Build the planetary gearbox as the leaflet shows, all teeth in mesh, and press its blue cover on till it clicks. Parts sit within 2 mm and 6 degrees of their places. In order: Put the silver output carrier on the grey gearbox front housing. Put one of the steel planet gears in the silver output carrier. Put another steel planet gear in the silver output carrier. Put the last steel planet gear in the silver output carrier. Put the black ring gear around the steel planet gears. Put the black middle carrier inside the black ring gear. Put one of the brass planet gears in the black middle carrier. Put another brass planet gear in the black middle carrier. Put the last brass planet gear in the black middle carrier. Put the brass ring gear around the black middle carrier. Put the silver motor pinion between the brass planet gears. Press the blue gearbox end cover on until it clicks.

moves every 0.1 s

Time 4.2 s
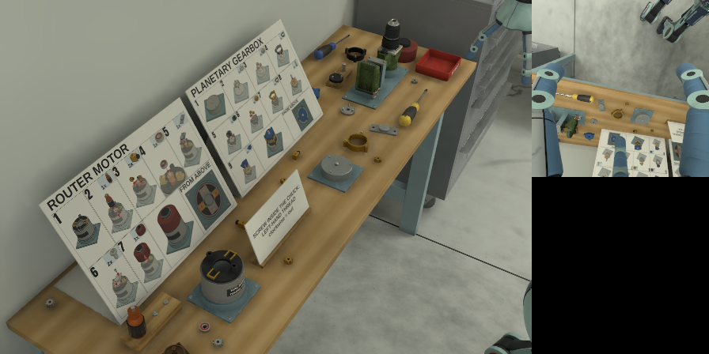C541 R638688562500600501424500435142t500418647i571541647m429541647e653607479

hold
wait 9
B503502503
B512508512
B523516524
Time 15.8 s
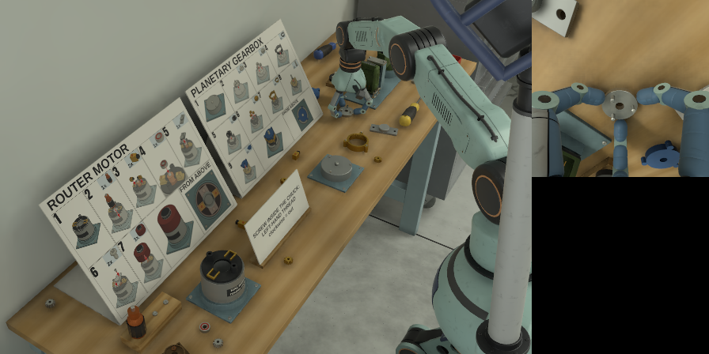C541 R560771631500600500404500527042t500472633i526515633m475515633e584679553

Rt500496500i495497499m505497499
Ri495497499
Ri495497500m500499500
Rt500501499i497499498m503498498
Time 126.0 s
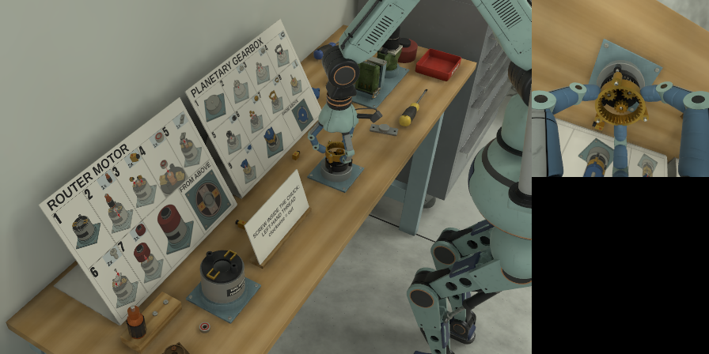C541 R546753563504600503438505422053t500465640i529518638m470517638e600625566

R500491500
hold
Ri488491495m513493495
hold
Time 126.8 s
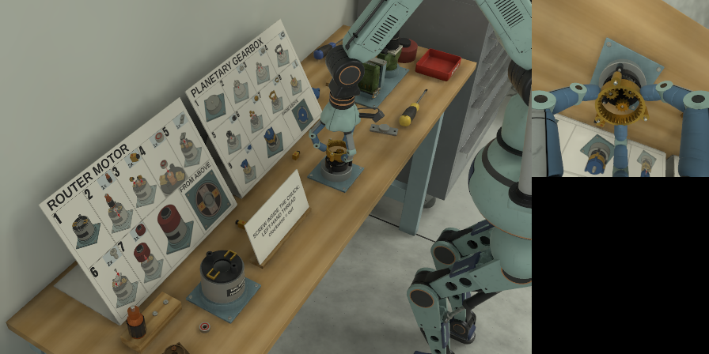C541 R546753563500600506439505421053t500465640i530517638m471518637e601624565

R500507500
R500508500
R500508500
R500507500500501500500
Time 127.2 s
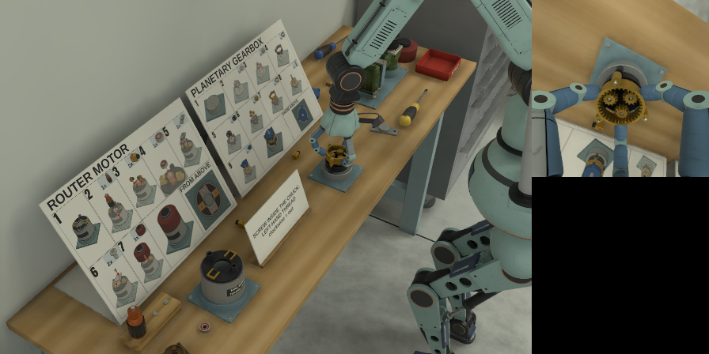C541 R546756563500600506440505420053t500465640i530517638m471518637e599625565

R500506500500502500500i487493495m512492495
hold
hold
hold
R500500500t500506498i493496498m506496498
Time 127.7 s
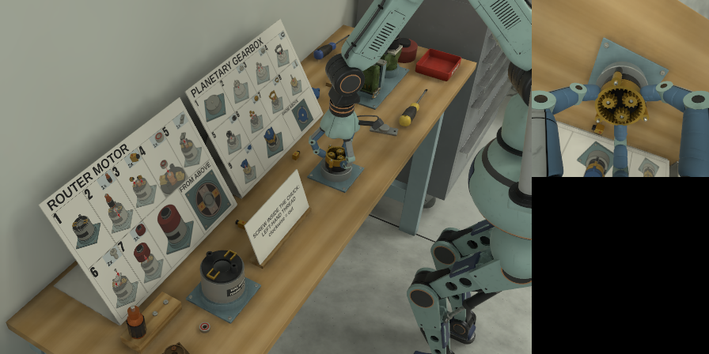C541 R546758563500600506438505421053t500465640i530518638m470517637e598626565

Rt500499500i500499500m501500500
Rt500498503i502501503m498501503
Rt500498504i503502505m497502505
R501499500t500499503m498501504
R500496500i500500501
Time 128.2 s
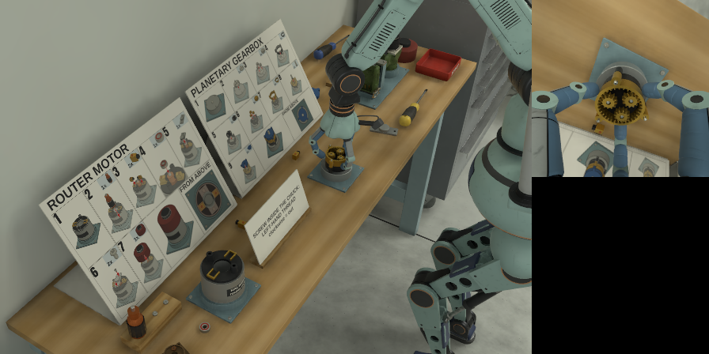C541 R546757563500600506438505421060t500462644i533519642m468519641e598626565

R500490500t500499500i500500499m499500501
R500484500t500499498i501500499m499501500
R500480500t500498499i502501500m498501500
R500481500
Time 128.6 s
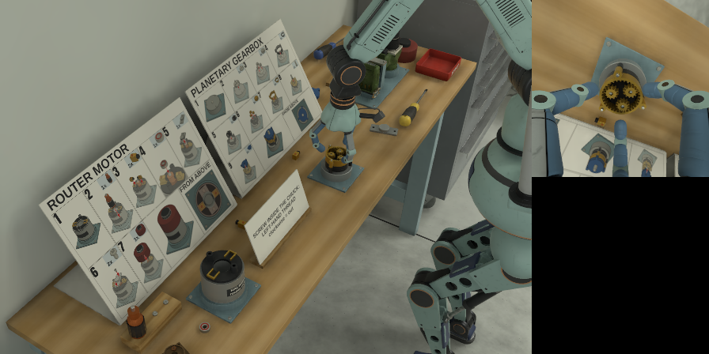C541 R546751563500600506438505421062t500461643i534520642m466520642e602623565

R500489500t500499500
hold
hold
hold
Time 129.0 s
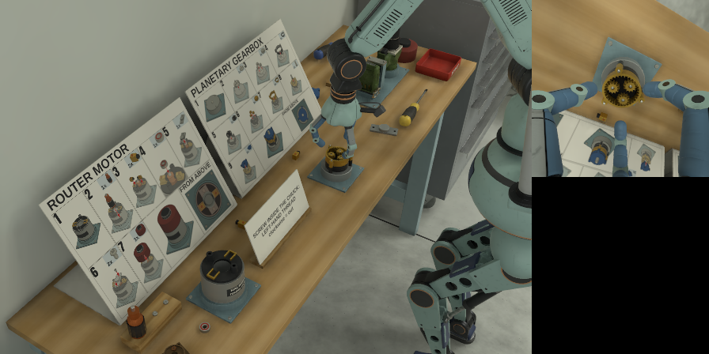C541 R546748563500600506438505421064t500460643i534520642m465520642e604622565

R500492500500499500500t500505496i490494490m510494490
R500482502t500511490
R501472511499497500500t500511491i491495492m509495492
R503469523499496500500t500507494i493496497m507496497
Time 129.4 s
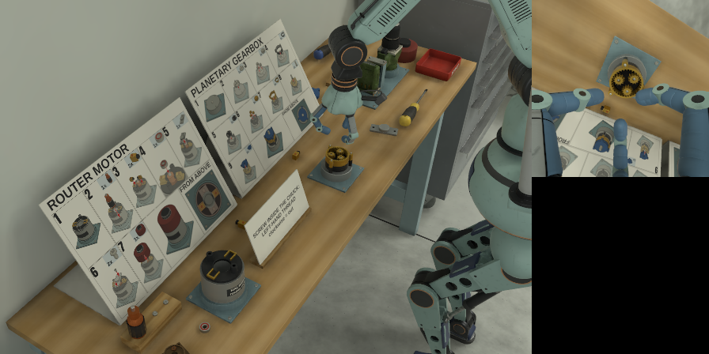C541 R547739566500600505441504419041t500471634i524514633m475514633e609619566

R505477538499495500500t500503498
R506489548500495499500t500502499i495497500m505497500
R506496552500495499500t500505499i496497500m504497500
R507499554500495500500t500508500i496498500m504497500
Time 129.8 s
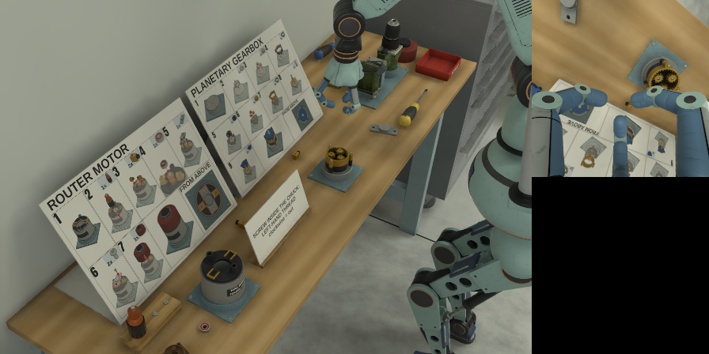C541 R549735587500600504447503415029t500475633i519511633m481511633e615616572

R508500554500495500500t500505500i497498500
R508500552500494500500t500504500m502499500
R507500552500494499500t500499499i498499499m502499499
R507500552500495499500t500503498i495497497m506497497
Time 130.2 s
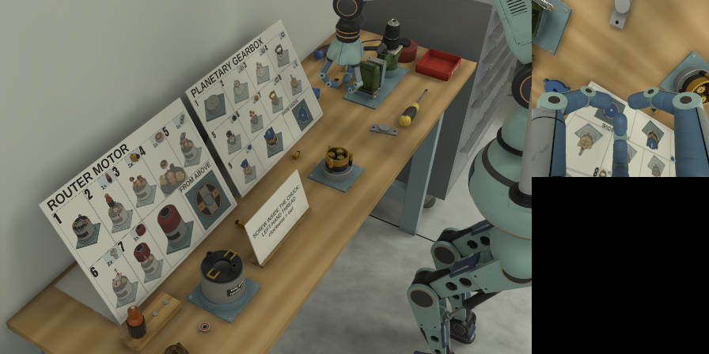C541 R553734610500600503455503411022t500479632i516509632m484509632e615618580

R507500553500495500500t500501499i498499499m502499499
R507501553500495500500t500504498i495497497m505497497
R507501553500495500500t500501502i502502502m497502502
R507500553500495500500t500500502i503502502m497502502
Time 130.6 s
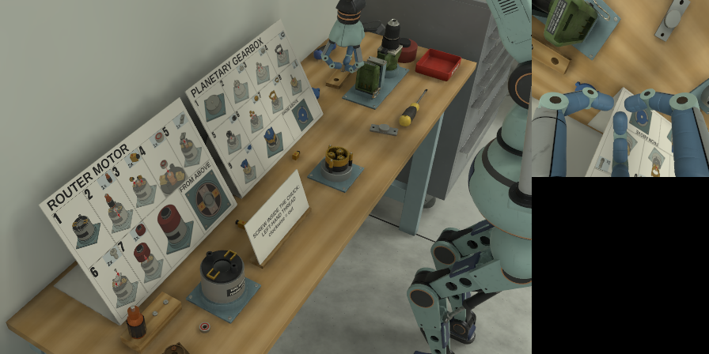C541 R556735634500600502462502408016t500482632i513508631m487508631e614621590

R507500553500495500500
R507500553500495500500
R507501553500495500500
R507501552500495500500
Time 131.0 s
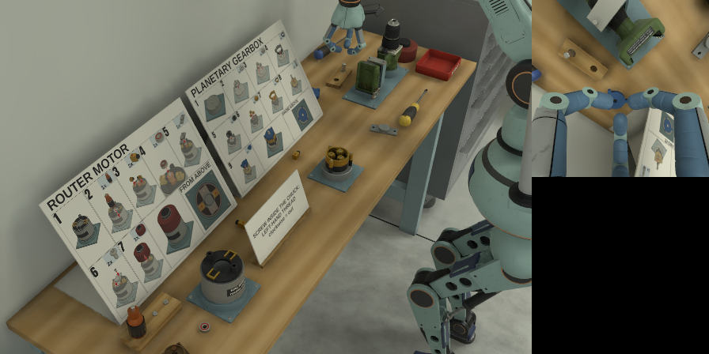C541 R559735657500600501469501405021t500482633i516509633m484509633e612628601

R507502552500495500500
R507505551501495499500
R506515546501495499500
R505526538500495500500
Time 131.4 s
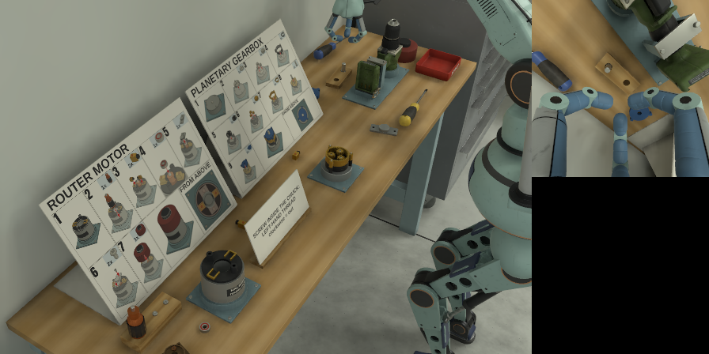C541 R562739678501600500477501403021t500482633i516509633m484509633e610639614

R503534525500495500500
R502537514500496500500
R501532506500497500500
R500522502
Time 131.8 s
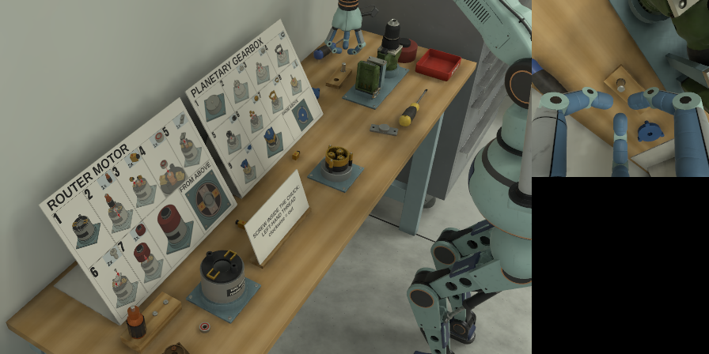C541 R563753684501600499482500402021t500482633i516509633m484509633e608650622

R500511499501499501500
hold
hold
hold
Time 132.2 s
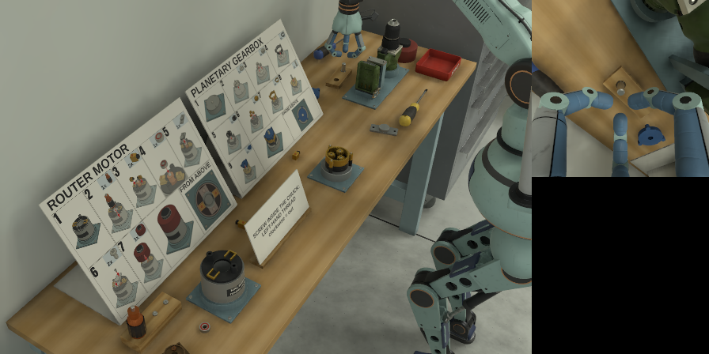C541 R563755684500600500483500401021t500482633i516509633m484509633e607650622

R500508500
R500516499
R500520499
R500520499
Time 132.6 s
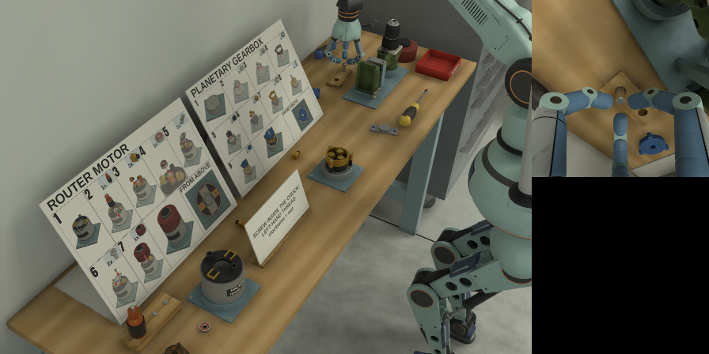C541 R563761684500600500483500401021t500482633i516509633m484509633e606653623

R500518500
R500515500
R500509500500500500500
hold
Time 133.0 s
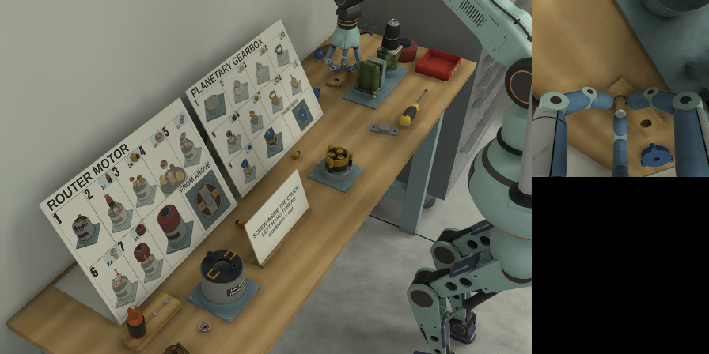C541 R563767683500600500483500401021t500482633i516509633m484509633e605657625

R500500500
hold
Rt500506500i496497500m504498500
hold
Ri496497500m504497500
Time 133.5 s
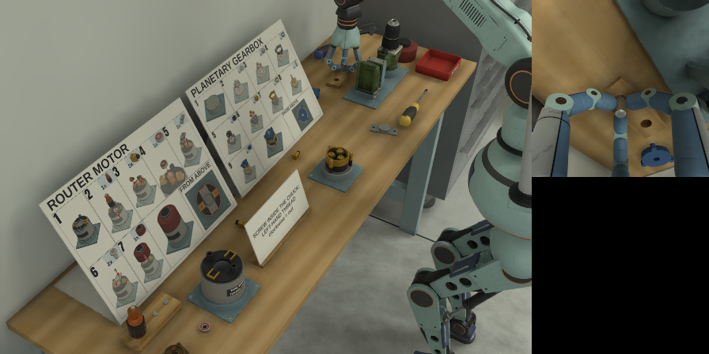C541 R563767683500600500483500401013t500487633i513507633m487508633e605657625

Rt500505500i495498500m504497500
Rt500505500i495498500m504497500
Rt500500499i499500500m505498500
Rt500502497i497498497m503498497
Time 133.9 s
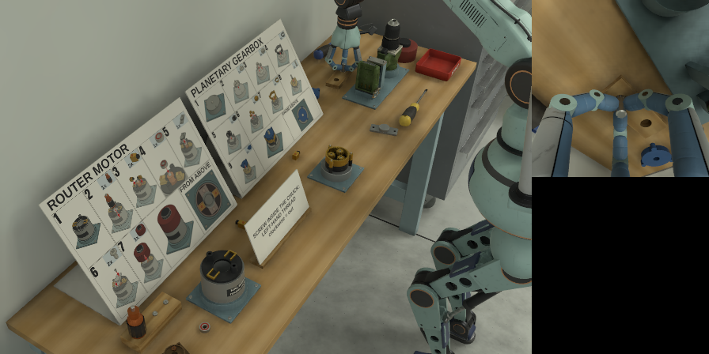C541 R563767684500600500483500401009t500488633i511507634m489506634e605657625

Rt500504496i493496494m507497494
R500499500
R500491500m505497496
R500481499
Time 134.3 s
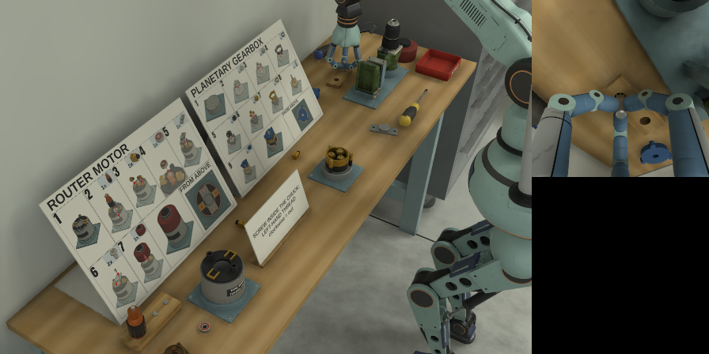C541 R563764683500600500483500401007t500489632i511506632m490506632e605656624

R498468496
R495458490500501500500i494496496
R490459477
R486468464
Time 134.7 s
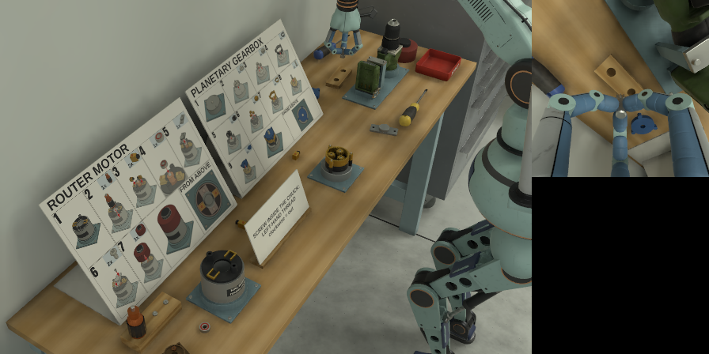C541 R560748676500600500482500402007t500489632i511506632m490505632e607645618

R483481455500501499500
R482493450t500505497i493496495m506497495
R483499447499501500500
R486500447
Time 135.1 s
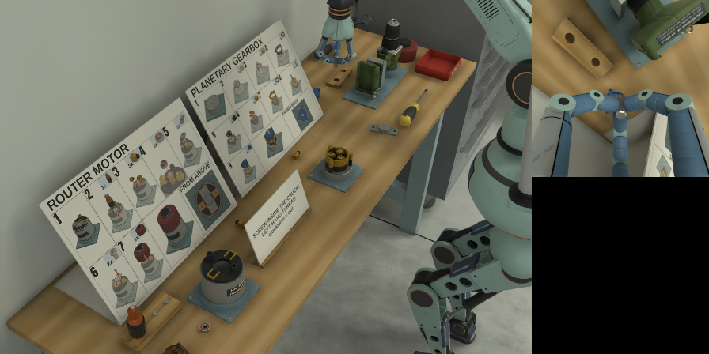C541 R553745654500600500480500402007t500489632i511506632m490506632e606636606

R489499446i492496495m507496496
R491499445499501500500t500505497i492495494m507496495
R494500446m508496495
R495500445500501500500
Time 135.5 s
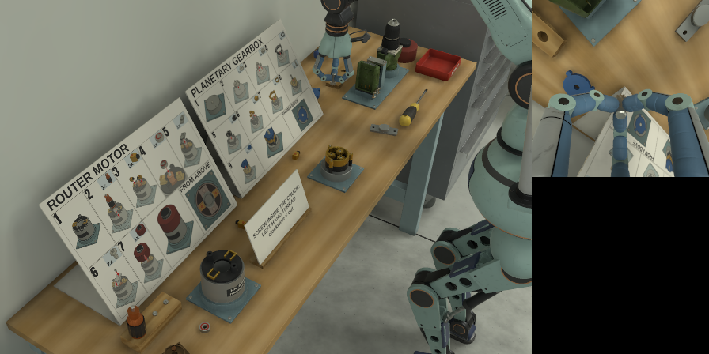C541 R549745630500600500479500402007t500489632i510506632m490506632e606629595

R497500445
R498499445
R498500444499501500500
R498500444
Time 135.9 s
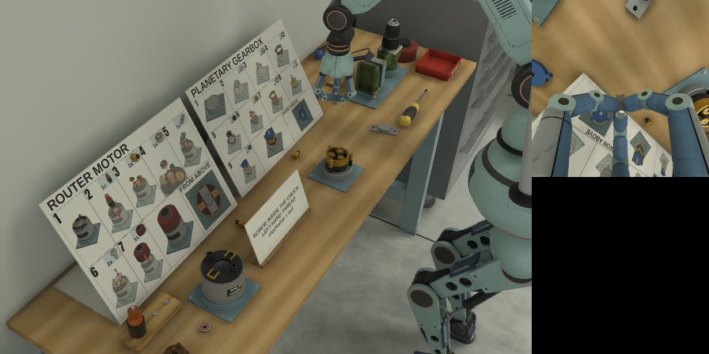C541 R548745608500600501478501402007t500489632i511505632m490506632e607624584

R498500444
R498500444499501500500
R498499444
R498500444
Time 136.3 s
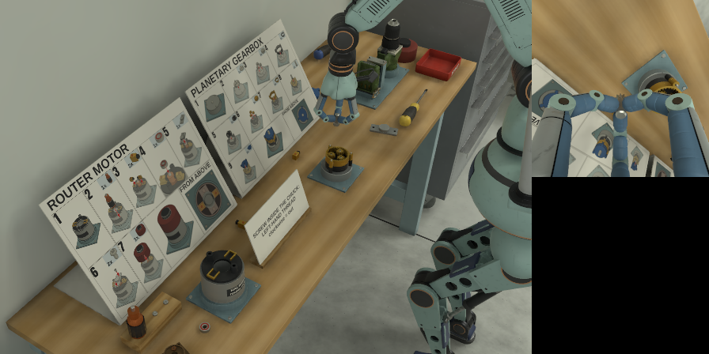C541 R547745581500600500477500403007t500489632i511505632m490506632e607621574

R498500446500501500500
R499502453
R499508469
R499513485
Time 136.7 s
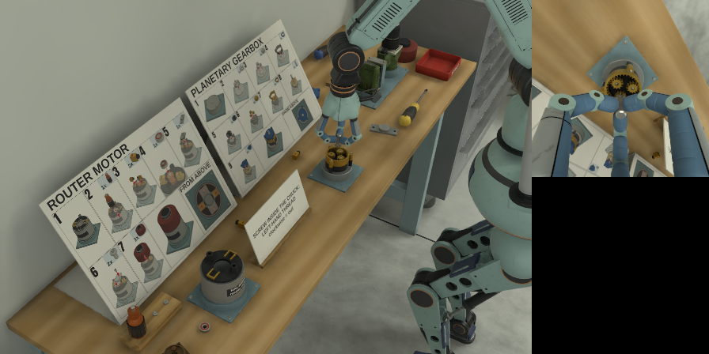C541 R546747563500600501476501403007t500489632i511505632m490506632e606621567

R500510496
R500503499499500500500
hold
hold
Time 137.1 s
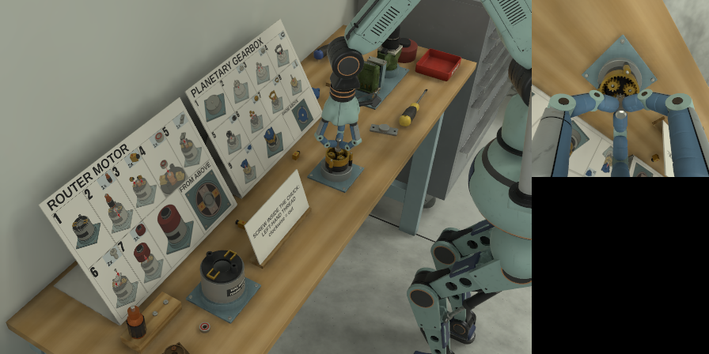C541 R546749563500600500476500403007t500489632i511505632m490506632e604622567

R500505501500503499500
R500510502500506499500
R500510501
R500507500
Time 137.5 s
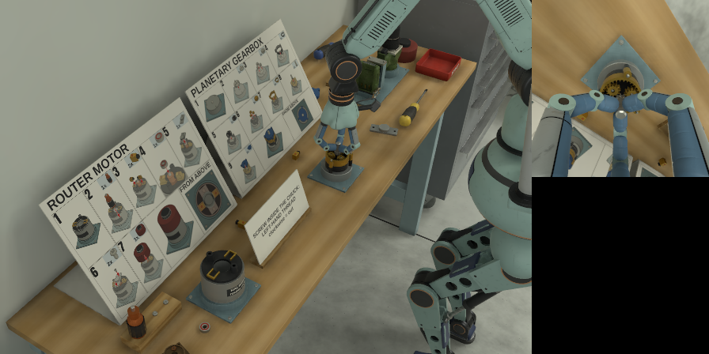C541 R546752563501600500471500404007t500489632i511505632m490506632e602624567

R500506500
R500506500i491495494m507495495
R501504500
hold
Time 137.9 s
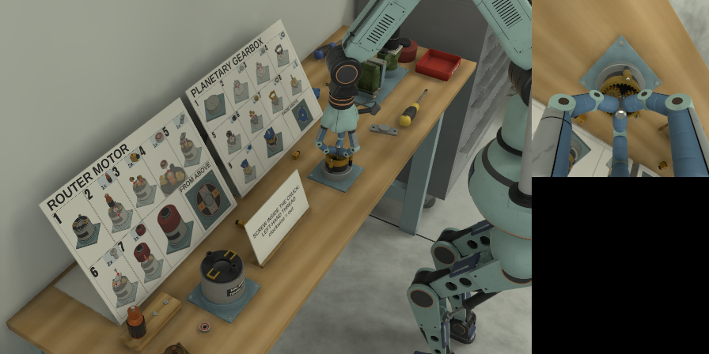C541 R546754563501600500471500404007t500489632i510505632m490505632e600625567

hold
hold
hold
Rt500504498i494497496m505497496
Rt500501499i498499499m502499499
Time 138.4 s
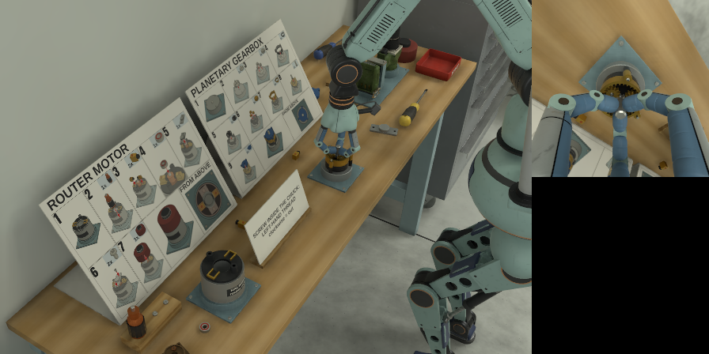C541 R547754563501600500471500404007t500489632i510506632m490505632e600625567

Rt500499500i501501500m499501500
Rt500496500i503501500m497502500
R499498500t500494500i504502500m495503500
R499495501t500481501i516509500m484510500
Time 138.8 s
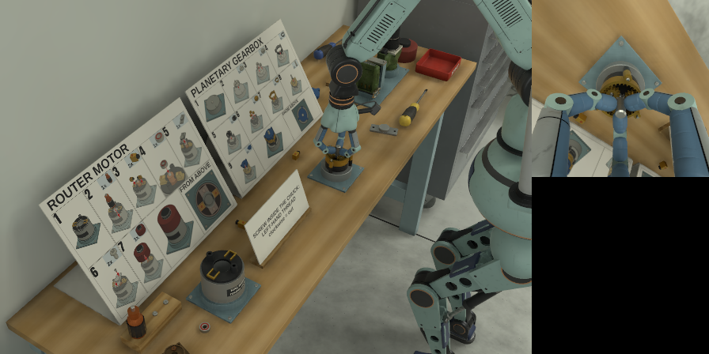C541 R546754563501600500471500404013t500485632i513507632m487507632e600625567

R500489500t500480505i522513509m478513509
R500481500t500480509m482511510
R500468500500501500500t500490507
R500456502t500495504i504503503
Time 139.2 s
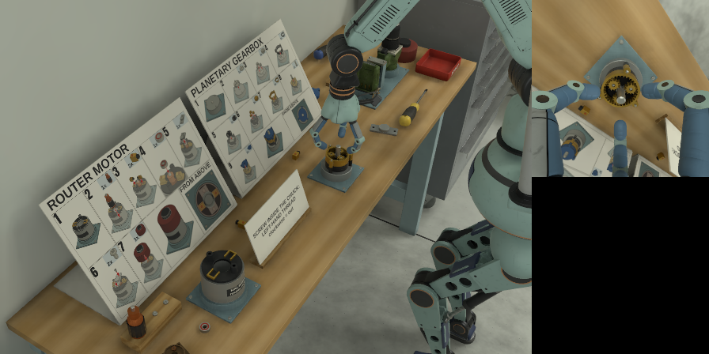C541 R546745563501600500470500404060t500462640i534519641m466519641e606621567

R502450510500501500500t500498501i501501501
R506454520t500498501
R509465533500501500500t500500499
R512477545t500499500
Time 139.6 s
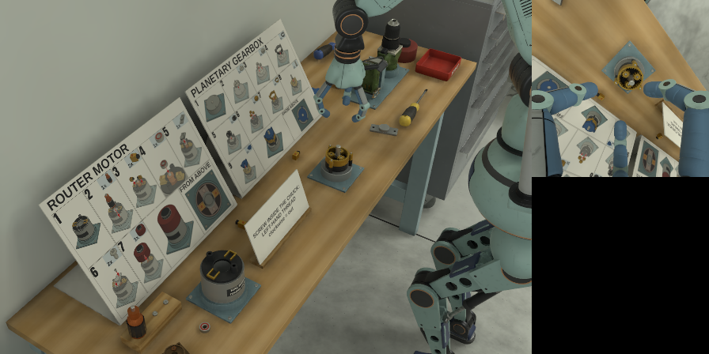C541 R549726572500600500469500405064t500461642i535520642m466520642e619613569

R514490551
R515497554500501500500
R515501554
R515501554501501499500
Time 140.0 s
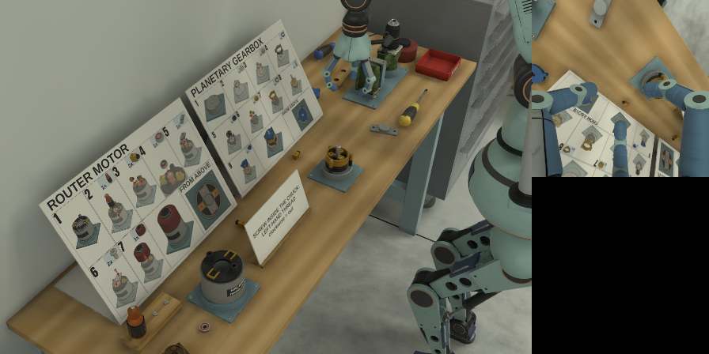C541 R555723595500600499468499405064t500460642i535520642m466520642e624612574

R513500554501501499500
R510500555501501500500
R505501555501501500500
R499501555501501500500
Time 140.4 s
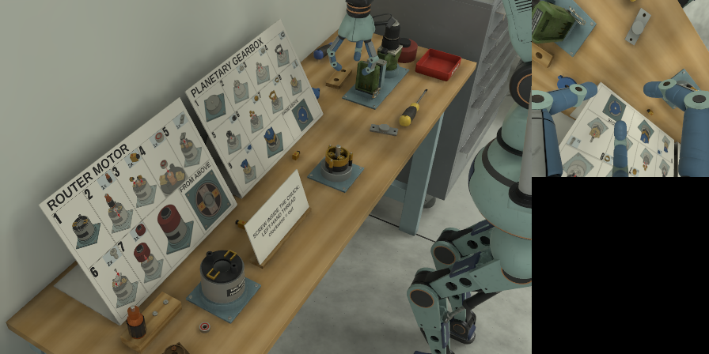C541 R560723619500600499467500406064t500460642i535520642m466520642e622614581

R489502553
R479502551501501500500
R468502544
R461503539501501500500
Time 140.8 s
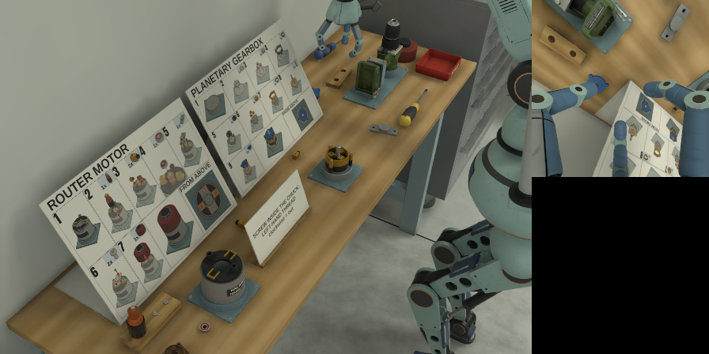C541 R552723640501600499466500406064t500460642i535520642m466520642e613623593

R460512533
R464522527
R474532519
R484540512
